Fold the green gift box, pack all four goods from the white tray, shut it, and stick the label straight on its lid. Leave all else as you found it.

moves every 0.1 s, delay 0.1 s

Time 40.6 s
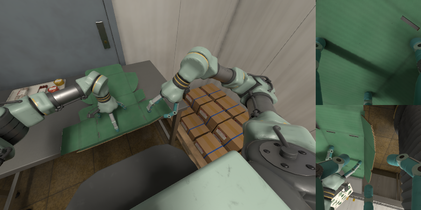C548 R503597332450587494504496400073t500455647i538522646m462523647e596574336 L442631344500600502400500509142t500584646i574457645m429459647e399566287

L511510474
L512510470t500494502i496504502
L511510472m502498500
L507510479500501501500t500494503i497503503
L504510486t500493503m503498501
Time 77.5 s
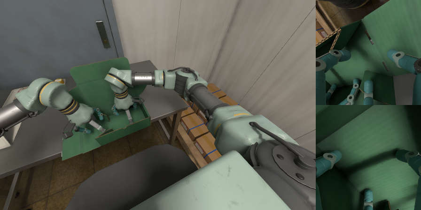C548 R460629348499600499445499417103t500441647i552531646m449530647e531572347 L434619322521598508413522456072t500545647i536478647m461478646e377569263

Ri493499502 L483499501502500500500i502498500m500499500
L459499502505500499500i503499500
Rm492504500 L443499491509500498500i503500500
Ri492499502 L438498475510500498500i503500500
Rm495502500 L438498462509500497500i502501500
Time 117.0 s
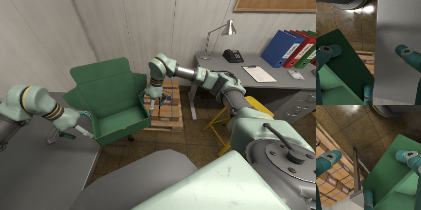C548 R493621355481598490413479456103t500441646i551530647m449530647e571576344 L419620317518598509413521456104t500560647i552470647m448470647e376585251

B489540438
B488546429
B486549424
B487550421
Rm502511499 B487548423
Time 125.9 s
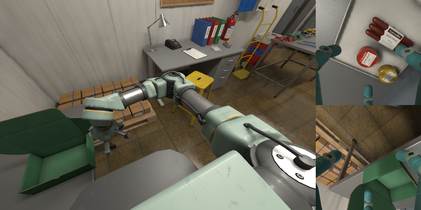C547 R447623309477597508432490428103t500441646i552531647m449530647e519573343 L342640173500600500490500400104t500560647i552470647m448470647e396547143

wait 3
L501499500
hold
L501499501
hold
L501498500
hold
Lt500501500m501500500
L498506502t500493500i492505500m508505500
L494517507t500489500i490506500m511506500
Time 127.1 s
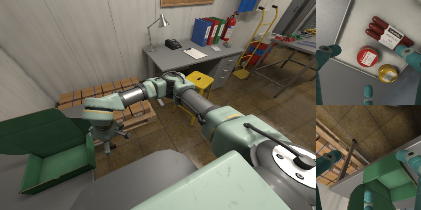C547 R447623309477597508432490428103t500441646i552531647m449530647e519573343 L341640173500600500490500400103t500560647i552470647m449470647e396547143

L491527510t500490500i490506500m510506500
L490531510t500493500i490506500m510506500
L492530508t500496500i490506500m510506500
L496526504t500494500i489506500m510506500
L499523502t500489500i489506500m510506500
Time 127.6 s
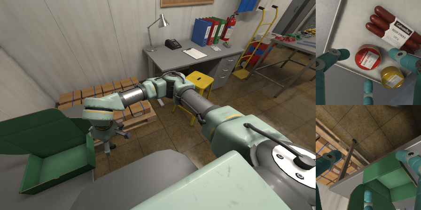C547 R447623309477597508432490428103t500441646i552531647m449530647e519573343 L338651177500600500490500400070t500547647i536480647m465480647e389552149

L501520500t500488500i489506500m511506500
L502516500t500488500i489506500m511506500
Lt500488500i499500500m500500499
Lt500497499i496503498m505503498
Lt500495498i491507496m510507496
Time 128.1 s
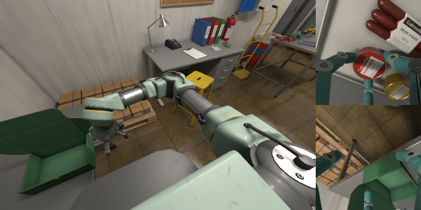C548 R447623309477597508432490428103t500441646i552531647m449530647e519573343 L337658177500600500490500400052t500535648i528482648m471482647e387554151

Lt500493497i487510495m515510495
Lt500491497m514508495
Li488508495
Lm513507496
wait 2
L501484499e503497495
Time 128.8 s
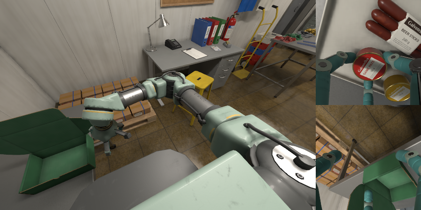C548 R447623309477597508432490428103t500441646i552531647m449530647e519573343 L337658177500600500490500400051t500536647i528484646m472484646e387555151

Re498500499 L501466499e509490491
L501442501500501500500e516479485
R502499499 L503426506500502500500e516472486
L507427525500509501500e510472493
L511440548501516501500e498480504
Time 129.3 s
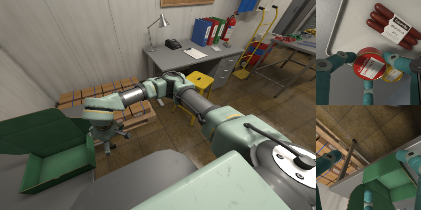C547 R448623309477597508432490428103t500441646i552531647m449530647e519573343 L338638179500600500488500401051t500536647i528484646m472484647e392547146

L515463570501524501500i487506496m512508496e485491516
L516482582501528501500e475501525
L517494588501530502500e469508532
L518498590502531502500
L519499590502531502500
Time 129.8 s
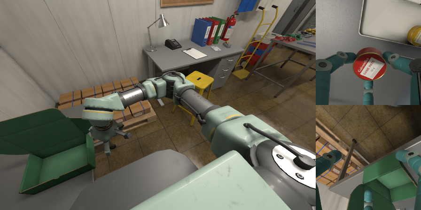C548 R447623309477597508432490428103t500441646i552531647m449530647e519573343 L343630209498600502454501411051t500536647i528484646m472484647e384546154

L520500590502531502500
L520500590502531502500
L520500590503531502500
L521500589503530502500
L525500587502528502500
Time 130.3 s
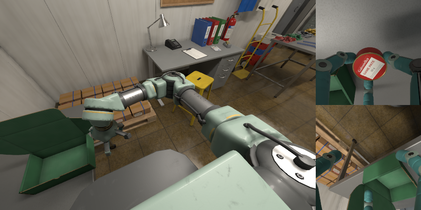C548 R448623308477597508432490428103t500441646i552531647m449530647e519573343 L350631245497600506421501438051t500536647i528484646m472484647e370554175

L536501582502523502500
L547502576501516502500
L560503566501510501500
L566504559e492519564
L569505552e496516565
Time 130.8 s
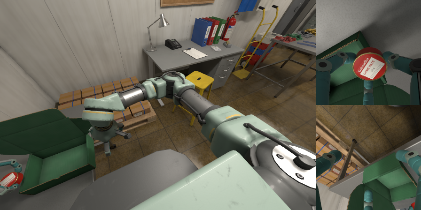C548 R448623308477597508432490428103t500441646i552531647m449530647e519573343 L367632274497600508409500458051t500536647i528484646m472484647e364563200

L567507549
L566508547
L563510546
L553521538
L539534528499500499500
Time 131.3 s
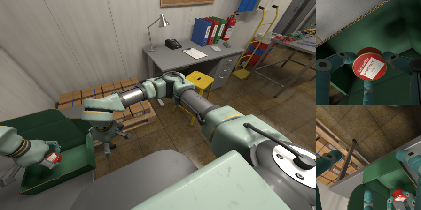C548 R447623308477597508432490428103t500441646i552531647m449530647e519573342 L394638294497600508409500458051t500536647i528484646m472484647e364570225

L523547515498500499500
L511553506497500499500i488507496
L504548501
L501537499
L501522499
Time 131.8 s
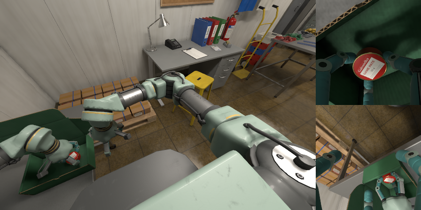C548 R447623308477597508432490428103t500441646i552531647m449530647e518573342 L397655297498600505409500458051t500536647i528484646m472484647e368581232

hold
hold
hold
hold
Lt500495499i494504498m507504498
Lt500501500i499500500m501500500
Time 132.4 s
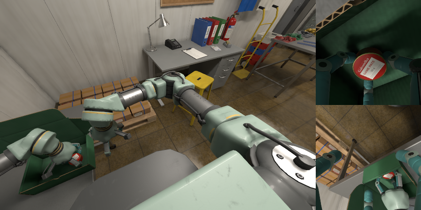C548 R447623308477597508432490428103t500441646i552531647m449530647e518573342 L397658297498600505409500458051t500536647i528484646m472484647e369582232

Lt500501500i501499500m499499500
Lt500502500i502499500m498499500
Lt500503500i503498500m497498500
Lt500508500i509495500m492495500
Lt500515500i515491500m485491500
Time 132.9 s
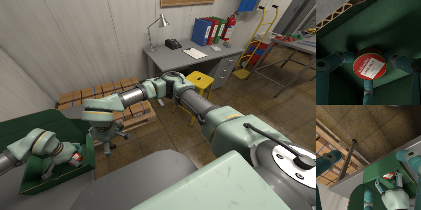C548 R447623308477597508432490428103t500441646i552531647m449530647e518573342 L397658297498600505409500458062t500542647i532481647m467481647e369582232

Lt500520500i520489500m481489500
Lt500513500
Lm492495499
hold
hold
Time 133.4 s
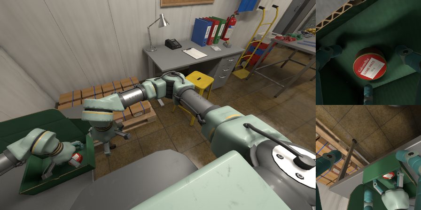C548 R447623308477597508432490428103t500441646i552531647m449530647e518573342 L397658297498600505409500458103t500559647i552470647m448470647e369582232

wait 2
L501491500
L502479500
L501460499501500500500e494478502
L500442498502500501500
L488438489503500501500
L470447475
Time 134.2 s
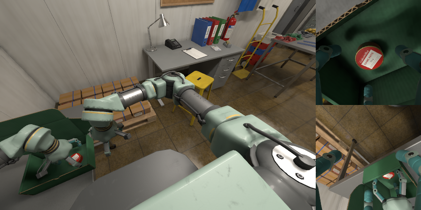C548 R447623308477597508432490428103t500441646i552531647m449530647e518573342 L397646297497600506409500458103t500559647i552470647m448470647e366574231

L450463459
L436476449
L430483445
L428487445
L430490443500498501500
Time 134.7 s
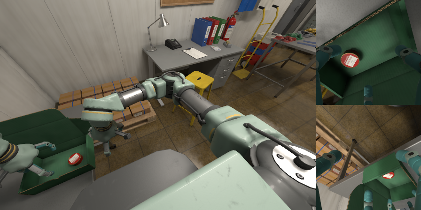C548 R447623308477597508432490428103t500441646i552531647m449530647e519573343 L376633281497600508409501458103t500559647i552470647m448470647e363564205

L433491440500495501500
L440494433500489501500
L450496426500481501500
L459498419500474501500
L466499415500469501500
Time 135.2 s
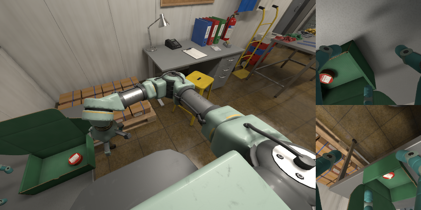C548 R448623308477597508432490428103t500441646i552531647m449530647e519573343 L352631256496600508415500447103t500560647i552470647m448470647e368556181

L470500413499466501500e525480444
L472500413499465501500
L473501413499465501500
L473501412500465501500
L473501412500465501500
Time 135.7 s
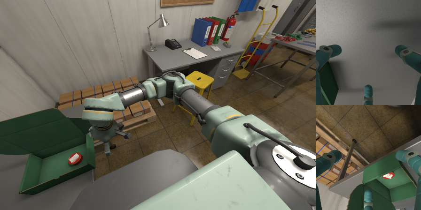C548 R448623308477597508432490428103t500441646i552531647m449530647e519573343 L339632222492600504448499415103t500560647i552470647m448470647e379548160

L473501412500465501500
L473501412499465501500e521497475
L472500412499465501500
L474508418500467501500
L477522428500471501500
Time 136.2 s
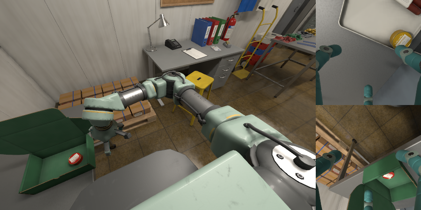C547 R447623309477597508432490428103t500441646i552531647m449530647e519573343 L327633184490600499497499400103t500560647i552470647m448470647e388546150

L484528447500479501500
L491521468499488501500
hold
hold
hold
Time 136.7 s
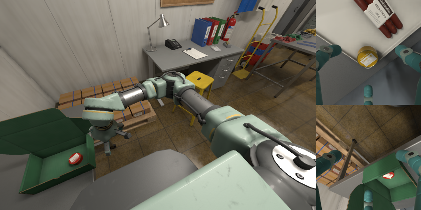C547 R448623309477597508432490428103t500441646i552531647m449530647e519573343 L323641171490599497516499401103t500560647i552470647m448470647e388549150

hold
L491513503502500495500t500494500i497502500m504502500
L481526507503500490500t500486500i490506500m510506500
L478534509503500490500t500488500i490506500m511506500
L483533507502500493500i490506500m510506500
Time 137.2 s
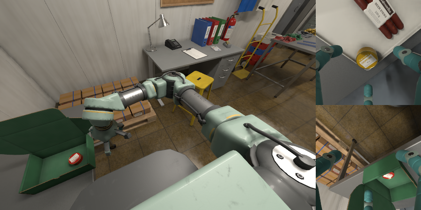C547 R447623309477597508432490428103t500441646i552531647m449530647e518573343 L319646171496600499516499401088t500550647i546474647m454473647e380554159

L491529504i490506500m510506500
L498525500t500493500i489506500m510506500
L501517499t500488500i489506500m510506500
Lt500488500i489506500m510506500
Lt500487500i489506500m504502500
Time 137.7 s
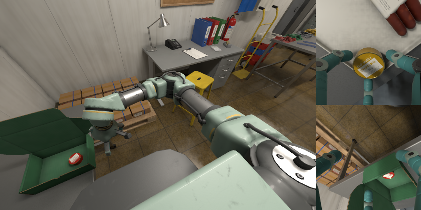C547 R448623309477597508432490428103t500441646i552531647m449530647e519573343 L316657172500600500516500401054t500536647i530483647m470483647e375558167

Lt500493500i499500500m501500500
Lt500496498i495503497m505503498
Lt500494497i490507496m511507497
Lt500492497i487509495m513509496
Lt500491497i487507496m512507496
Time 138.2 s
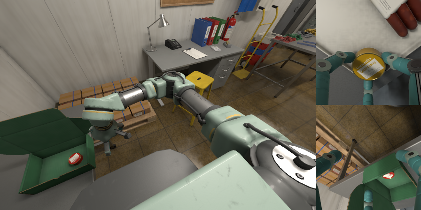C548 R447623309477597508432490428103t500441646i552531647m449530647e519573343 L316657173500600500516500401052t500534647i529484647m471483646e374558168

hold
hold
L503483500
L503466500
L503441501
L504425505500502501500
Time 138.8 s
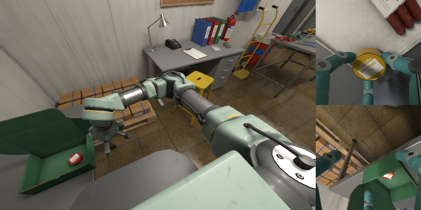C548 R448623309477597508432490428103t500441646i552531647m449530647e519573343 L317650173501600500516500401051t500534646i529484647m471483646e378555163

L511426523500510501500
L519439543500518502500
L528463564501527502500
L532482576501531502500e498495503
L535494582501534502500e492504510
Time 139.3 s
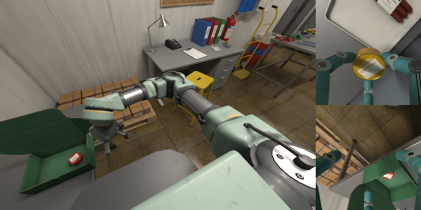C547 R447623309477597508432490428103t500441646i552531647m449530647e519573343 L323629189498600501493500400051t500534646i529484647m471483646e382547156

L536498584502534502500e486507518
L537500585502535502500e483509523
L538500584502535502500
L538500585501535502500
L537500584501535502500
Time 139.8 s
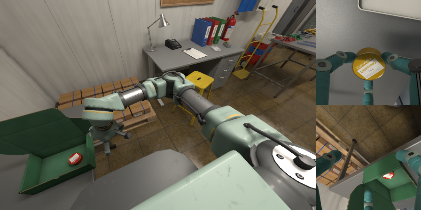C548 R448623309477597508432490428103t500441646i552531647m449530647e519573343 L336630223496600503448501415051t500534646i529484647m471483646e376550164

L537500585502535502500
L537500584502534501500
L540500582502532501500
L544501579501528501500
L553502573501522502500
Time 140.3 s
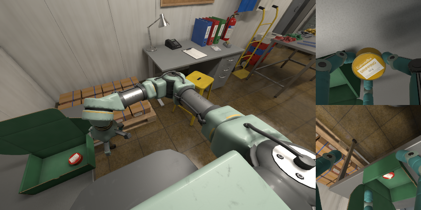C548 R448623308477597508432490428103t500441646i552531647m449530647e519573343 L351630256497600507416501446051t500534646i529484647m471483646e367557184

L561503567501514501500e487519561
L567504560501508501500e491518562
L569505554e494516563
L568506550
L566508548
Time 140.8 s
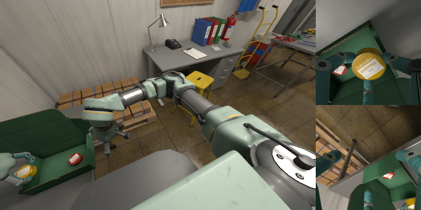C548 R448623308477597508432490428103t500441646i552531647m449530647e519573343 L375633280496600508409500458051t500534646i529484647m471483646e363564207

L564509547
L561513544
L548526534499500499500
L531538522497500498500
L515541510
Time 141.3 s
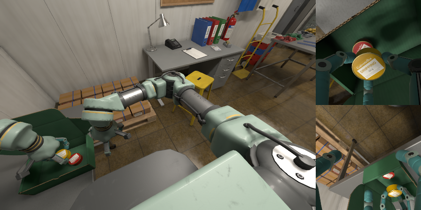C548 R447623308477597508432490428103t500441646i552531647m449530647e518573342 L396641296497600506409500458051t500534646i529484647m471483646e366573230

L506534503
L502521500
L502509499
hold
hold
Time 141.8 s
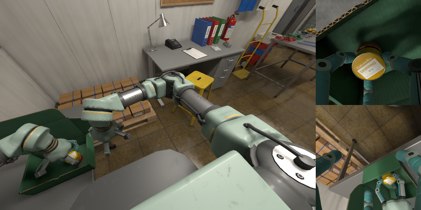C548 R447623308477597508432490428103t500441646i552531647m449530647e519573342 L397650297498600505409500458051t500534646i529484647m471483646e368578232

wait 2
L501499499t500496499i494504498m506503498
Lt500501500i499500500m501500500
Lt500501500i501499500m499499500
Lt500502500i502499500m498499500
Lt500503500i503498500m497498500
Lt500508500i507496500m493496500
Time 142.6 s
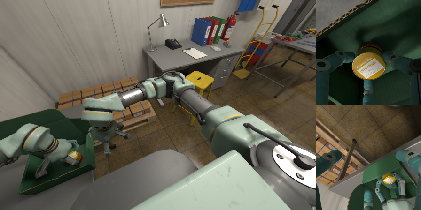C548 R447623308477597508432490428103t500441646i552531647m449530647e518573342 L397650297498600505409501458056t500537647i530482647m469482647e367578232

Lt500515500i514492500m487492500
Lt500521500i519489500m481489500
Lt500515500m485492500
hold
hold
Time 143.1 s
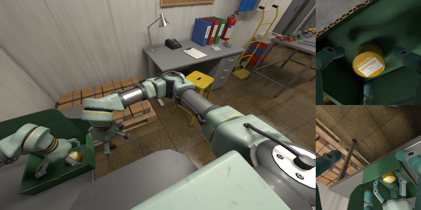C548 R447623308477597508432490428103t500441646i552531647m449530647e518573342 L397650297498600505409500458100t500559647i550471647m450471647e367578232

hold
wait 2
L501491500
L501479500
L495465495501500501500
L483455485502500502500
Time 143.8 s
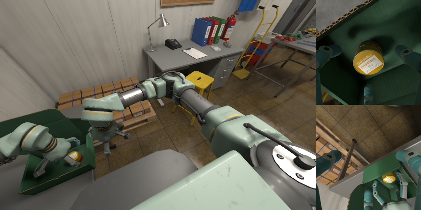C548 R447623308477597508432490428103t500441646i552531647m449530647e518573342 L397646297498600505409500458103t500560647i551470647m448470647e367576232

L466456472503500502500e487470459
L450466459e487470441
L438477450e491473433
L432485446
L430488445500499500500
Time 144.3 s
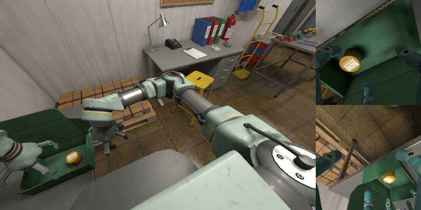C548 R447623308477597508432490428103t500441646i552531647m449530647e518573342 L378633282496600508409500458103t500560647i551470647m448470647e363565210

L430490444500498500500
L437492438500493500500
L448494430500486499500
L463496421499477499500
L477498414499470499500
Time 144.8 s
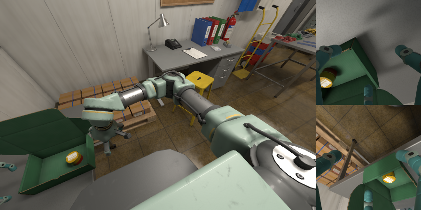C548 R448623308477597508432490428103t500441646i552531647m449530647e519573343 L353631254497600507417501444103t500560647i551470647m448470647e367557184

L487500411499465499500
L492501410499462498500e531476438
L494501410499461498500
L494501409499461498500
L495501409499461498500
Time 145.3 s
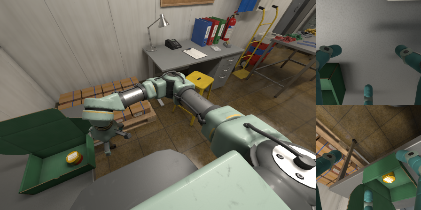C548 R447623308477597508432490428103t500441646i552531647m449530647e519573343 L350632223496600505451502413103t500560647i551470647m448470647e380548160

L494501408499461498500e539485456
L494501409499461498500e539490460
L494501409499461498500e538495464
L494501409499461498500
L494501409499461497500
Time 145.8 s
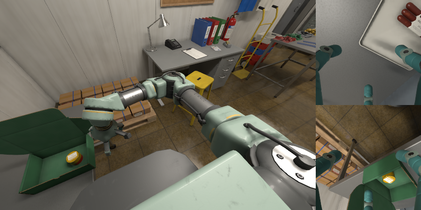C547 R447623309477597508432490428103t500441646i552531647m449530647e519573343 L347633187498600502502502400103t500560647i551470647m448470647e396543143

L495509415499463498500
L496523425499468498500
L497528445499477499500e506520493
L499522467499486499500
hold
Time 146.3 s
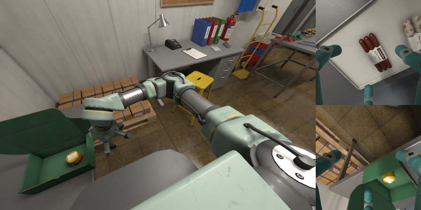C547 R447623309477597508432490428103t500441646i552531647m449530647e519573343 L345641160500600501541501409103t500560647i551470647m448470647e403547138

hold
hold
hold
L491513500500501501500t500494500i497502500m503502500
L482528501500502500500t500486500i490506500m510505500
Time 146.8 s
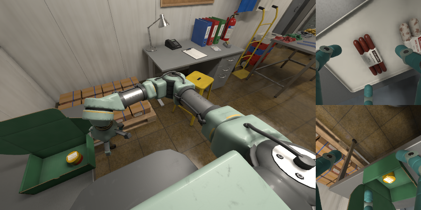C547 R447623309477597508432490428103t500441646i552531647m449530647e519573343 L345642159500600500543500410101t500558647i551471647m449471647e403548137

L479538502m510506500
L484538501t500493500i490506500m510506500
L492533501i490506500m510506500
L498528500t500491500i490506500m510506500
L501519500t500488500i489506500m511506500
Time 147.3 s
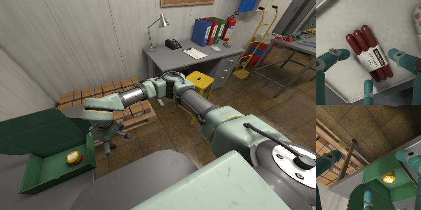C547 R448623309477597508432490428103t500441646i552531647m449530647e519573343 L339657159501600500541500409068t500544647i536480647m464479647e395557143

Lt500488500i489506500m511506500
Lt500501500i500501500m511507500
Lt500502499m511508499
Lm512509499
Lt500493499i494504499m503504498
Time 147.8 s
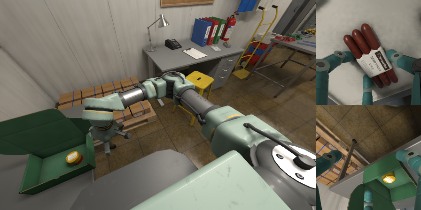C547 R447623309477597508432490428103t500441646i552531647m449530647e519573343 L339659159500600500541500409058t500544647i532481647m475484648e394558144

L503499499500500500500t500488498i489506497m506506496
Lt500485497i486508495m509508494
Li490507496m510509495
Li494507498
Li496507499
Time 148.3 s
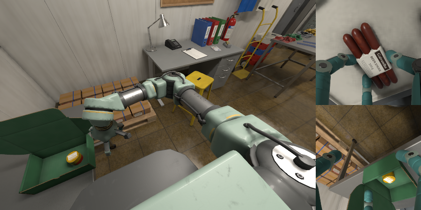C547 R447623309477597508432490428103t500441646i552531647m449530647e519573343 L339659159500600500541500409049t500541647i524484645m478483646e394558144

hold
L501490499m507510497
L501476499e505491495
Re498501499 L501455500e510479491
L502433502500501501500e515469488
